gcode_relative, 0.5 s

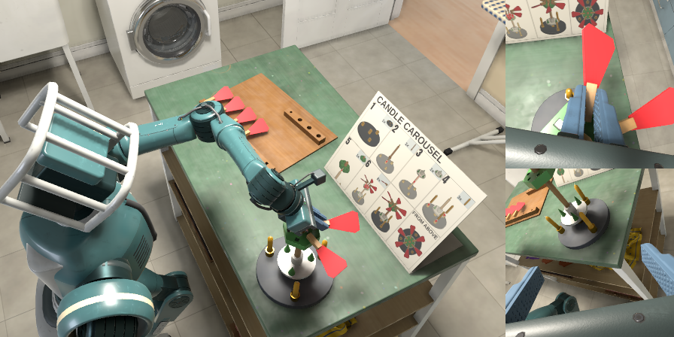R 318 -363 215, 57 65 -50, 58 -75 -31, 110. L 541 -106 250, 63 -8 -77, -17 -98 -3, 11. Base. Camera 224 -644 1180, 17 61 -77, 96 -27 0

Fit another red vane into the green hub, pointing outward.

T2 G91 G1 X-0.9 Y-2.0 Z-6.5 A-0.5 B0.1 C-5.7 S0.0
